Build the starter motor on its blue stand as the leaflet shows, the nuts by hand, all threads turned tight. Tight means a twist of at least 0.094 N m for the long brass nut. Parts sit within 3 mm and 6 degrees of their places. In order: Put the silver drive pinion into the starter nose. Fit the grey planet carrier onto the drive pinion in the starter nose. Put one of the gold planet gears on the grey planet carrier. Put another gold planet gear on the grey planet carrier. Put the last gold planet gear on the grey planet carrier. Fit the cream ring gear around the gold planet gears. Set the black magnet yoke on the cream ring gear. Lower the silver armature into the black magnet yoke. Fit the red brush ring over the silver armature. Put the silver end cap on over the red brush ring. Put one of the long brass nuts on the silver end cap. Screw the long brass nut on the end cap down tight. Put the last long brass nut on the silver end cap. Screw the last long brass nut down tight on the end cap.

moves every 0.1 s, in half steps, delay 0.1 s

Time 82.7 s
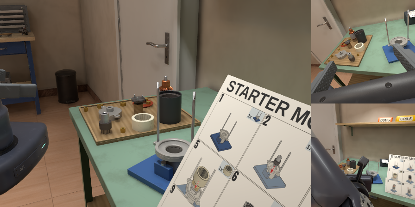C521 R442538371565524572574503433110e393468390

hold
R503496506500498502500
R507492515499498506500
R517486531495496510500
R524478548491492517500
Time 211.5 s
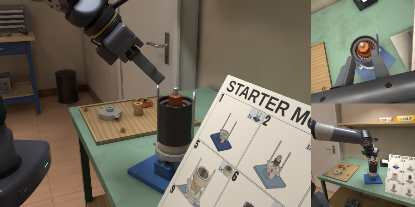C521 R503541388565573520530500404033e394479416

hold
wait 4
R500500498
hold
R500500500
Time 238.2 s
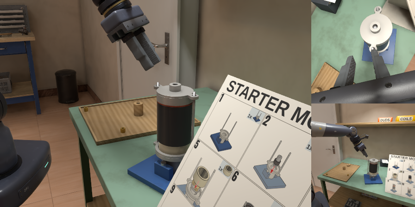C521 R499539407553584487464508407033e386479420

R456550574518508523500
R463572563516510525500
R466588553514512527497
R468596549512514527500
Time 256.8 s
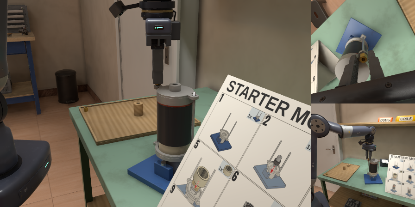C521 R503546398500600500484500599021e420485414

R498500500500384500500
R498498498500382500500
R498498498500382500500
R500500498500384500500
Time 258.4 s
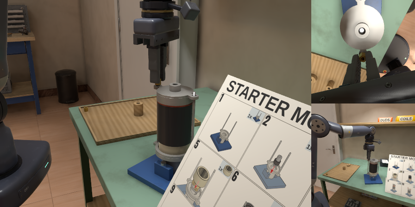C521 R503546398500600500452500412012e420485414

R498500498500572500500
R498500498500606500500
R498500498500616500500
R498500498500616500500
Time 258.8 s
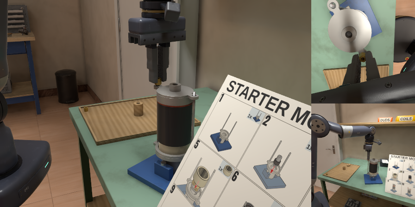C521 R503546399500600500408500462012e420485414

R498500498500616500500
R498500498500618500500
R496500498500616500500
R496500498500618500500
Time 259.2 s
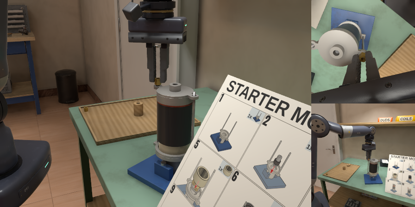C521 R503546399501600500407501536012e420485414

R496500498500618502500
R496500498500616502500
R496500498500616500500
R496500498500616500500
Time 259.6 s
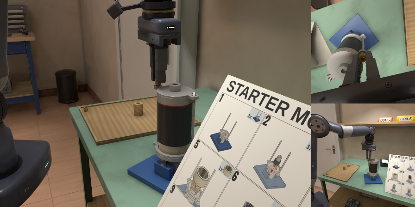C521 R503546398501600500468501595012e420485414

R496500498502616502500
R496500500502616502500
R496500500500616500500
R496500500500618500500
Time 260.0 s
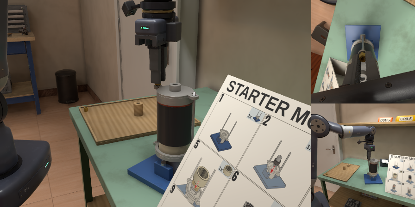C521 R503546398501600500552500585012e420485413

R496500500500618502500
R496500500502618502500
R496500500502616500500
R496500500500616500500
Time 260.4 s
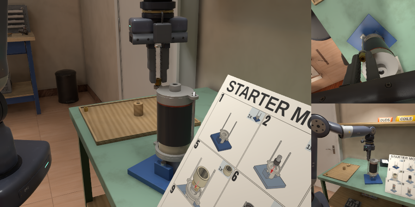C521 R503546398500600500599500514012e420485413

R496500500500618500500
R496500500500618500500
R498500500500618500500
R498500500500616500500
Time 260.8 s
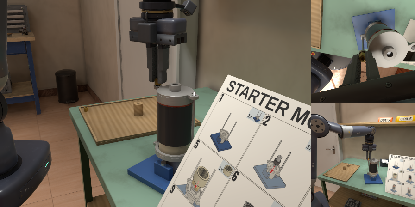C521 R503546398501600500574499433012e420485414

R498500500500616500500
R498500500500590500500
R498500500500544500500
hold
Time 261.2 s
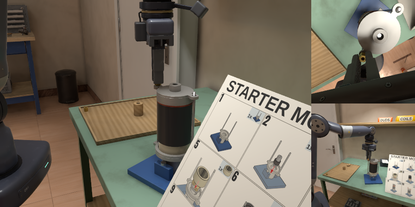C521 R503546398501600499511499401012e420485414

hold
R498500500502500500510
R498500500502500500509
R498500500500500500500
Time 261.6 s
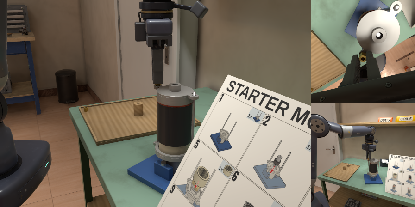C521 R503546398501600500510500400019e420485414

hold
R498498498500492500500
R498498498500452500500
R500500498500408500500
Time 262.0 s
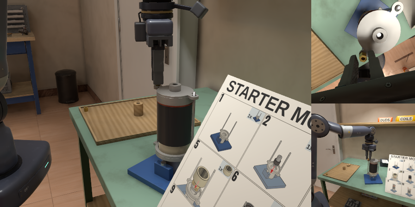C521 R503546398500600500517500401021e420485414

R500500500500388500500
R498500500500384500500
R498498500500384500500
R498498500500382500500
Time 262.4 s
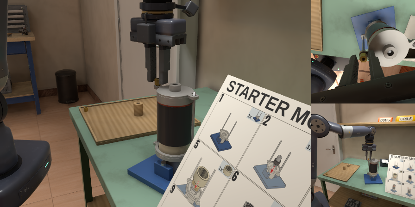C521 R503546398500600500584500446021e420485414

R498500500500384498500
R498500498500384498500
R498498498500384500500
R500498498500384500500
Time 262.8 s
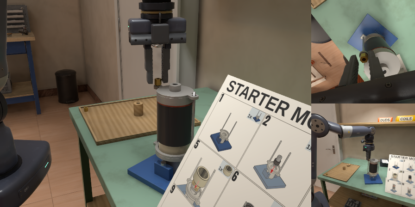C521 R503546398501600500596499529021e420485414

R500500500500382500500
R498500500500384500500
R498498500500384500500
R498498498500384500500
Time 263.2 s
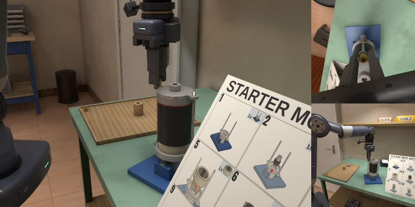C521 R503546398500600500539500592021e420485414

R498500498500382500500
R498500500500382500500
R498498500500384500500
R500498500500384498500
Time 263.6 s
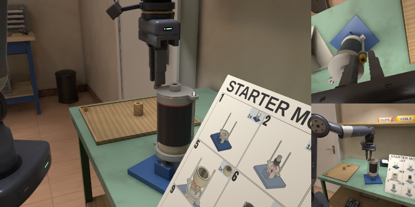C521 R503546398500600500445500584021e420485413

R500500498500384498500
R498500498500386500500
R498498500498384500500
R498498500500384500500
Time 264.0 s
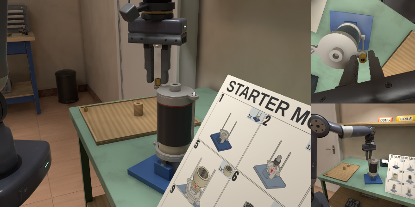C521 R503546398500600500403500523021e420485413

R498498500500384500500
R500500498500394498500
R498500500500432498500
R498500500500476500479
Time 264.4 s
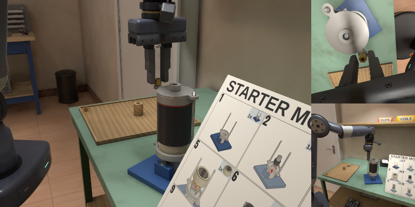C521 R503546398501600500416500446021e420485414

hold
R498498498500500500500
R498498498
R498498498500508500500
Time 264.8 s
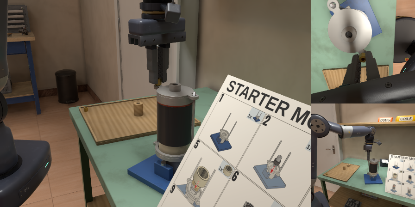C521 R503546399500600500419500442012e420485414

R498498498500548500500
R498498498500592500500
R498498498500612500500
R498498498500616500500
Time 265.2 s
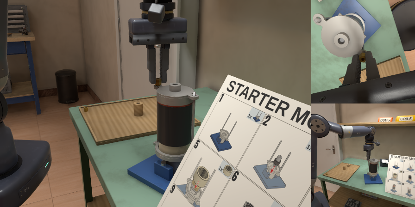C521 R503546399501600500400501495012e420485414

R496498498500616500500
R496498498500616500500
R496498498500616500500
R496498498500616500500
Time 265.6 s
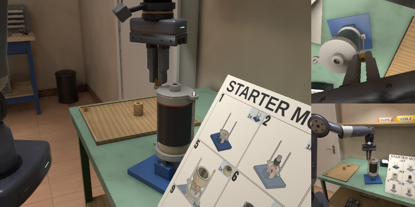C521 R503546399501600500424501565012e420485414

R496498498500614500500
R496498498502616500500
R496498498502616500500
R496498498500618502500
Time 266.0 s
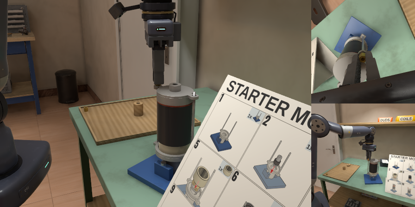C521 R503546398501600500500500600012e420485414

R496498500500616502500
R496498500500614500500
R496498500500614500500
R496498500502616500500
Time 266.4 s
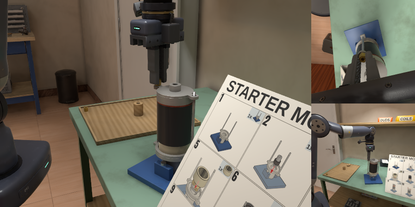C521 R503546398500600499583500555012e420485414

R496498500502616500500
R496498500500614500500
R496498500500616500500
R496498500500616500500
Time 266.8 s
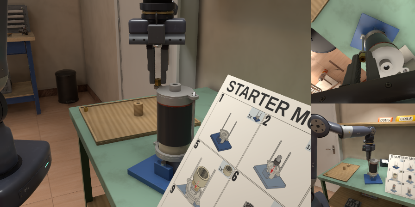C521 R503547398501600500596499472012e420485414

R496498500500616500500
R498498500502610500500
R498498500502570500500
R498498500500524500500
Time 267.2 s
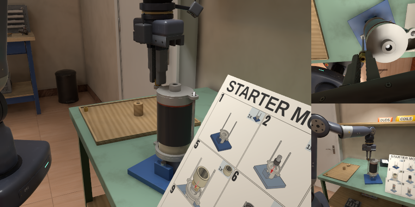C521 R503547398501600500553500416012e420485413

hold
hold
R498498500500500500510
R498498500500500500509
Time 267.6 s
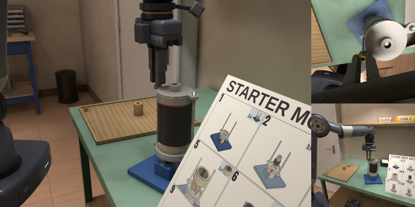C521 R503547398501600500552500415017e420485414

hold
hold
R498500500500492500500
R498500500500452500500
R498500498500408500500
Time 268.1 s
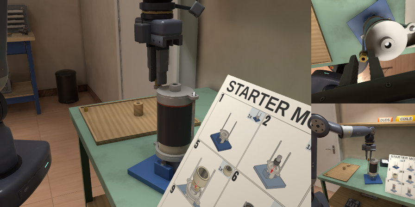C521 R503546398500600500554500416021e420485414

R498500498500386500500
R498498500500384500500
R500498500500384500500
R500498500500384500500
